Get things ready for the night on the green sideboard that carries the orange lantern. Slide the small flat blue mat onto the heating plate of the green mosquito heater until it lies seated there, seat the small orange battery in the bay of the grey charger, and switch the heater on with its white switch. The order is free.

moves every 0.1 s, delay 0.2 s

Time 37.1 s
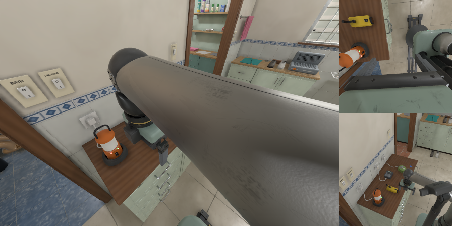C540 R485579296500600500574500433110e540525224

hold
B502500504
B506500513
B512500526
B518500540
B523499551
B528498560
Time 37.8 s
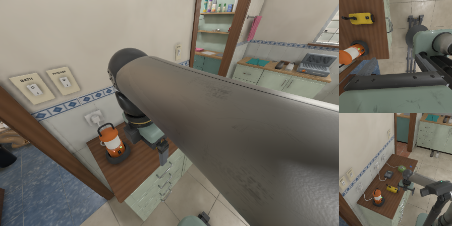C540 R485579296500600500574500433110e539525223

B531496567
B533494572
B534493575
B533491574
B530489570
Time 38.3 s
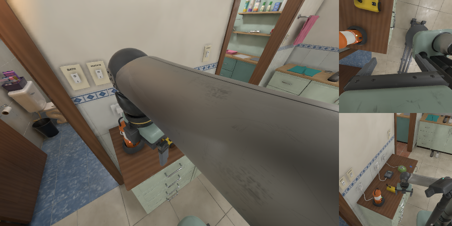C540 R485579296500600500574500433110e538525223

B527488565
B524489558
B519490548
B514492536
B509495524
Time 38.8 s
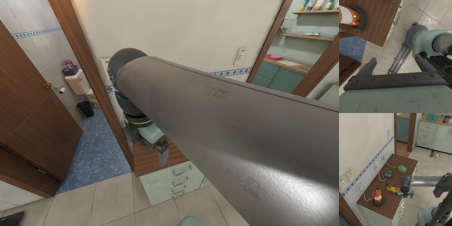C540 R485579296500600500574500433110e539525223

B504497511
hold
hold
hold
hold
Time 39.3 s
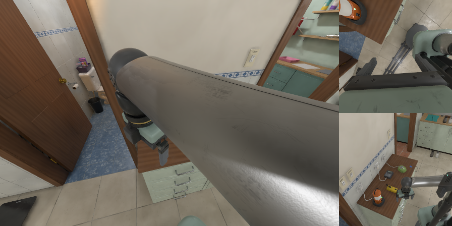C540 R485579296500600500574500433110e540525224

R512502506500499500500
R526504512500498500500
R538506517500496500500
R544508521500495500500
R547509523500496500500
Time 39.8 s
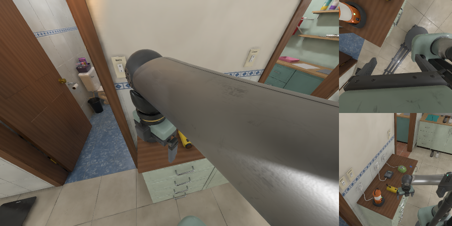C540 R491580298500600500575500434110e540524223

R547509522500496500500
R546509521500496499500
R546509522500496499500
R546509523500495500500
R547509522501495500495
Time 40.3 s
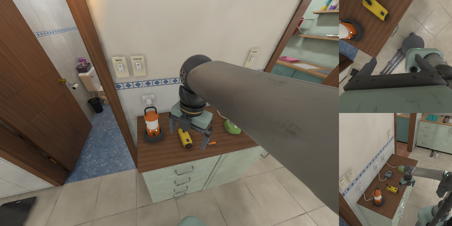C540 R518585311500600500581500441110e542524223

R547510522501496500500
R546510522500496499493
R546511522500496499500
R546511521500496500493
R546511521500496500500
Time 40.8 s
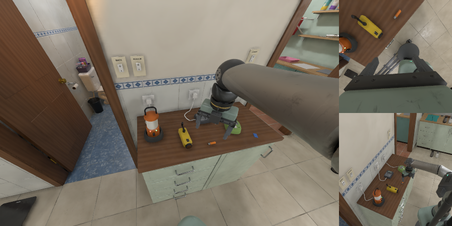C540 R544591323500600500586500449098e546525232

R546512522500496500493
R546513522501496500500
R546513522501495499494
R546513522500495499500
R546513521500496500493
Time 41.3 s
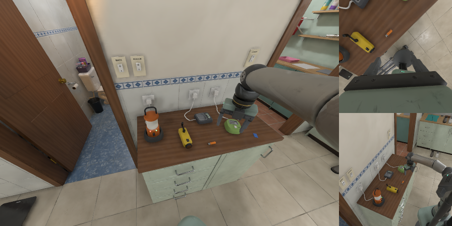C540 R567597334499600500589501455084e554528245

R545514521501496500500
R545515521501496499493
R545516522500496499500
R545516522500496500493
R545517521500496500500
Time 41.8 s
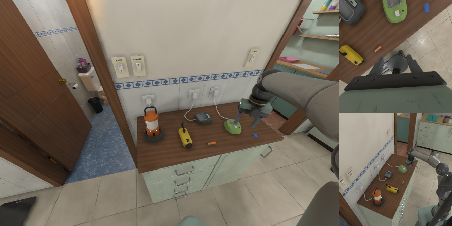C540 R593604346500600500593500463064e566535260

R544518520500495500493
R544520520501495500500
R543522521501496499500
R542523520500496499500
R540526520500495500500
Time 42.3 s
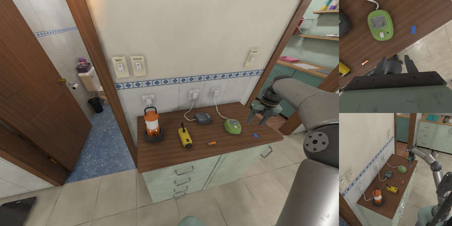C540 R620615358500600500596500472050e580549275

R538530518501496500500
R534533515501496500500
R522530510
R511525506500499499500
R504514503
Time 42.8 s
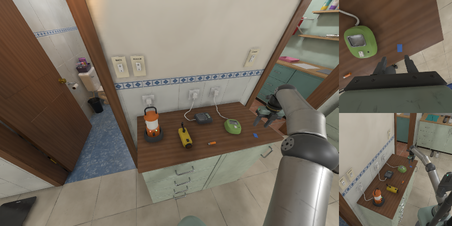C540 R640631368499600500598501480050e594572289

R501506501
R500502500
hold
R500501500
hold
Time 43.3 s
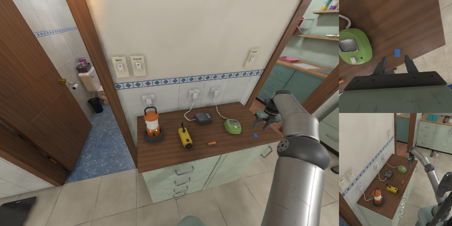C540 R642637369500600500598500480050e596578291

hold
hold
R503513503500502500489
R506527505500503500485
R506532505500503500500
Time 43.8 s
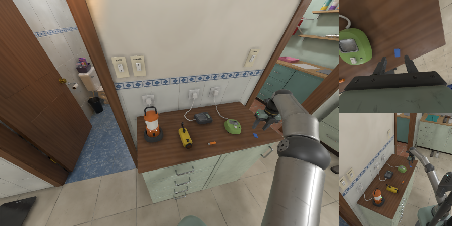C540 R642637369500600500598500480049e596577291

R504527503
R502521502500501500500
R500515500
hold
hold
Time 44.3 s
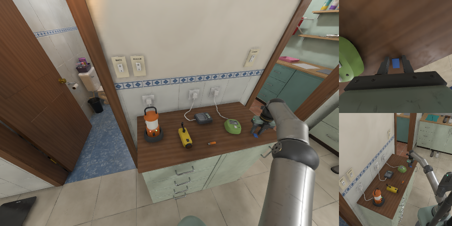C540 R644652371500600500597500476035e597585294

R500503500500500500483
hold
hold
hold
hold
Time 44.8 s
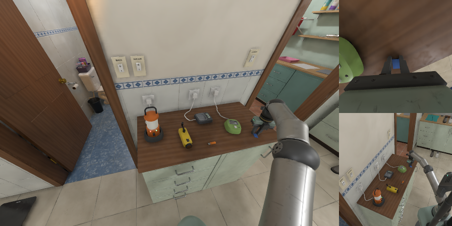C540 R645652371500600500597500476020e598585294

hold
R499494500501503500497
R499485501501507500500
R499479501503512499500
R498482502503515499500
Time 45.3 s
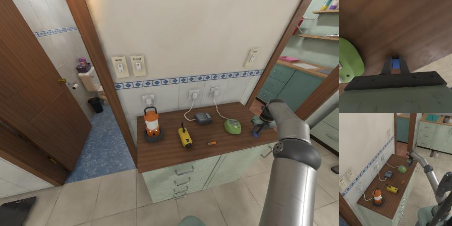C540 R644651371500600501597500474020e597584293

R497481502504517498500
R496483504504517498500
R495483503503517498500
R494485504503517498500
R492485505503517497500
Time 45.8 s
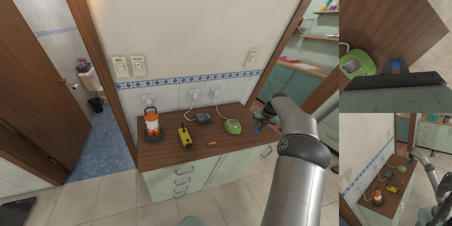C540 R643640372504600507584500445020e594575291

R492485505503517497500
R491487505503517497500
R489488505503517497500
R489489506502517497500
R488491506502517497500
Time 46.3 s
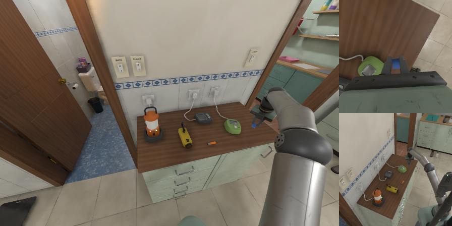C540 R638632375513599510561500421020e587568290

R487491507502517496500
R487491507502517496500
R487494507501517496500
R487495506501517496500
R485497506501517496500
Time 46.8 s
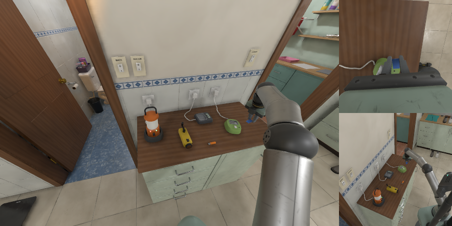C540 R631627378522597508532500405020e579565292

R485498506500517496500
R485498507500517496500
R485500507500517495500
R486502506500517495500
R486504506500516496500
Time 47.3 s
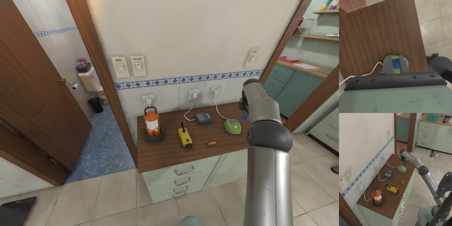C540 R623625382531595500500500400020e571568298

R488507504499512498500
R491509503499507499500
R496507502500504499500
R499505501
R500503500
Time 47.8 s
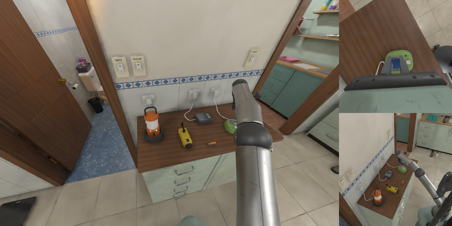C540 R617628384535593492477500403020e566576304

R500502500
hold
hold
hold
R501509501500497501500
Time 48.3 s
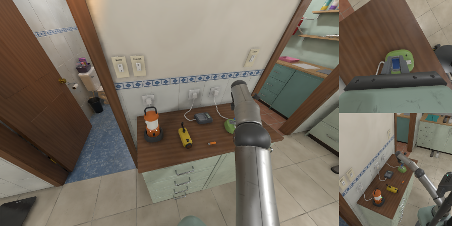C540 R617630385536593492477500403020e566577304

R502518502500494501500
R501519502
R499514501
R497510501
R496506501
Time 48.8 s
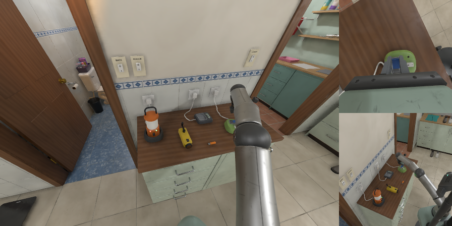C540 R617636385535593493482500402020e566576304

R494503501500499500500
R494501501500499500509
hold
hold
hold
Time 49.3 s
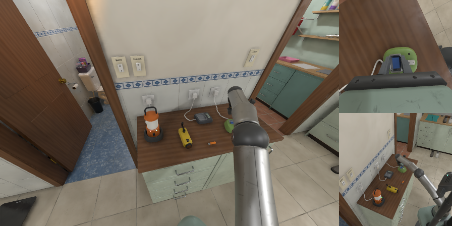C540 R615639386535593494483500401029e564576304

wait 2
R498493496501500503496
R496486491501500507478
R494488484502500512500
R492495480503500516495
R491499478503500518500
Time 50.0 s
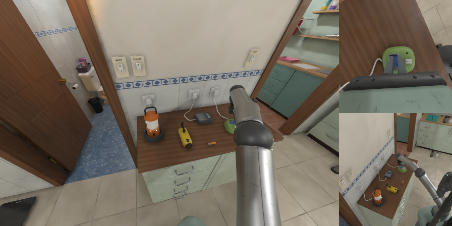C540 R614637384532594495483500401010e565573302

R491502479503500517500
R493506484502500512500
R495508488501500507500
R497511495
R500510498
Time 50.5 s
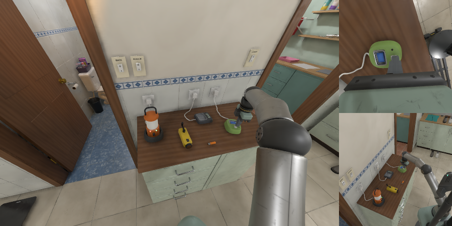C540 R610635373503600500483501401000e572561292

R500506500
hold
hold
R496490498499499500500
R489478495499497498512
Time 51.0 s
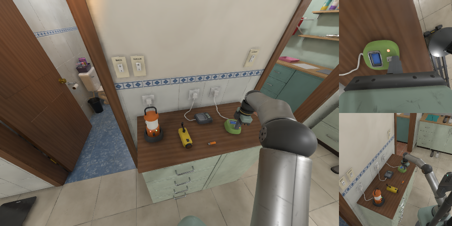C540 R609639372500600500483500401000e572560291

R475475487500494496500
R463481480500491495520
R456488477499490494500
R455495477499490494516
R454501477500490494500
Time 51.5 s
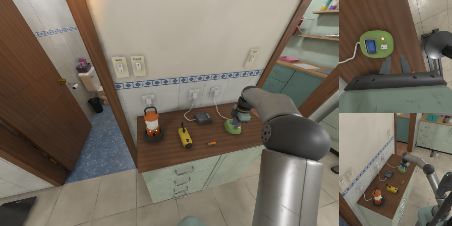C540 R599630366505600500492500400029e565550284

R455505477500490494500
R457511478500490494500
R461517480500491495500
R472520486500494496500
R485520493500496498500
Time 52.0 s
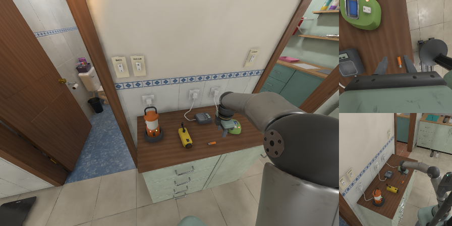C540 R574632354517599502511500401045e550538271

R494514497
R498507499
R500504500500500500500
hold
hold
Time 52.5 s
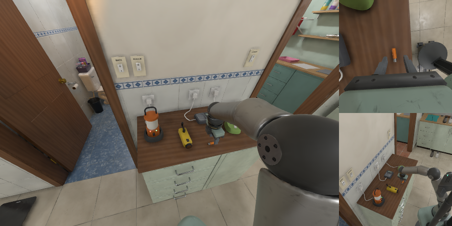C540 R566640350520598504518500402045e546537269

R500500500
hold
hold
R500508502500499500489
R500516503500498500487
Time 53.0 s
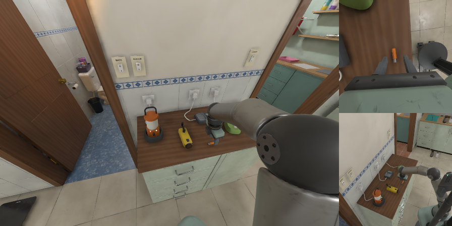C540 R566640350520598504518500402045e546537270

R500519503
R500518501
R500515501
R500511500
R500506500
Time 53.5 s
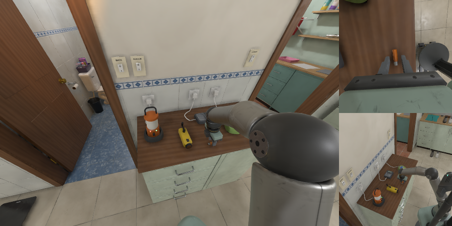C540 R566648351520598504520500402032e547540274

hold
hold
R500499500500500500468
hold
R500500500
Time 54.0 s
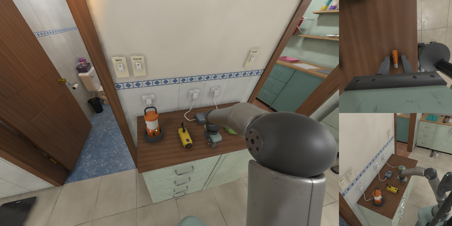C540 R566651351520598504520500402032e546541275

hold
hold
hold
R500491501500497500500
R500481502500493500500
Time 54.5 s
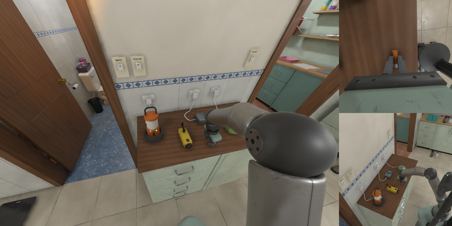C540 R566651351520598504520500402012e546541275

R500478505500489500500
R499480510500485500500
R498481514500482500500
R499483515500482500500
R498486518500482500500
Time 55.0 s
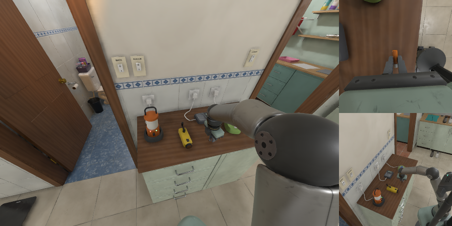C540 R565642353519598507535500406012e548539272

R498488520500483500500
R498490521500483500500
R498491521500482500500
R498492522501482500500
R498493522501483500500
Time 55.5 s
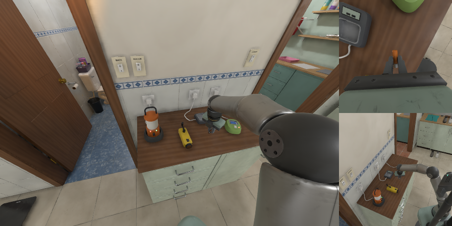C540 R565635363516598513565500424012e551540273

R498494522500483500500
R497495523500482500500
R497496523500482500500
R498497522500483500500
R498498523500483500500
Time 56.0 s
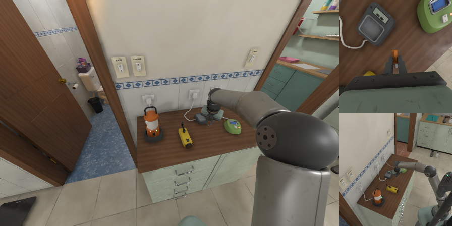C540 R563631376511598518587500450012e555545279

R497498523501482500500
R497499523501482500500
R497499523500483500500
R497501523500483500500
R497502523500482500500
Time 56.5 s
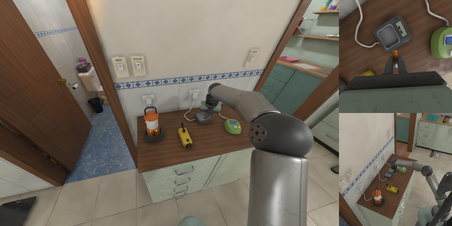C540 R562629388504598521598500482012e559553288

R498503522500482500500
R498505521500484500500
R498507517501488500500
R498509513501493500500
R499507507500497500500
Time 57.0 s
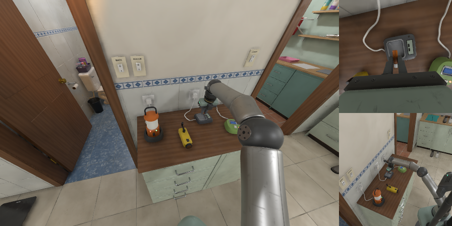C540 R560631401497598520599500515012e562566299

R500505503
R500502500
hold
R500501500
hold
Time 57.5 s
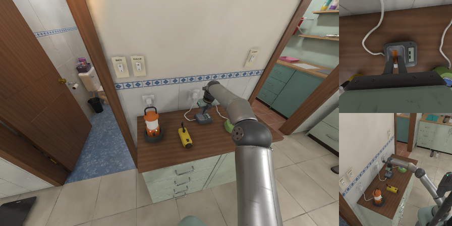C540 R560634404496598520598500522012e562571302

hold
hold
R501509500
R502518499500499500500
R502522500
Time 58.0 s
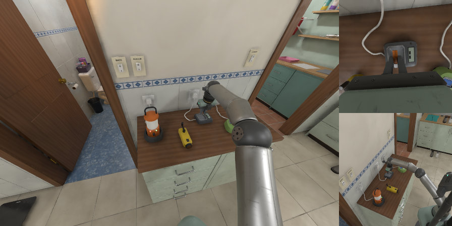C540 R560634404496598520598500522012e562571302

R501520500
R501515500
R501510499500500500510
R500505500
hold
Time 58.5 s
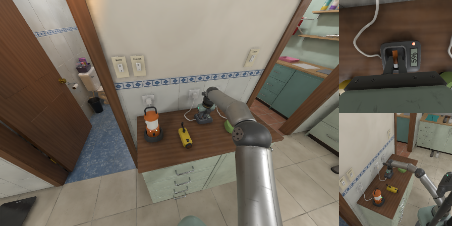C540 R561644404496598520597500522012e563573303

hold
hold
hold
R500488500
R500475500500500500532
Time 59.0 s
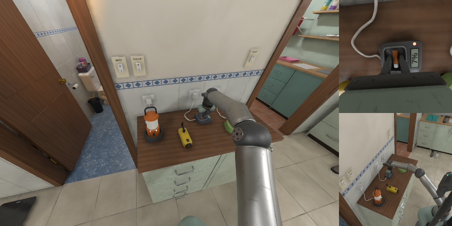C540 R561646404496598520597500522022e563574303

R500463498
R499458495500500501539
R498455488
R498456480500500500519e503472480
R498460473e504466473
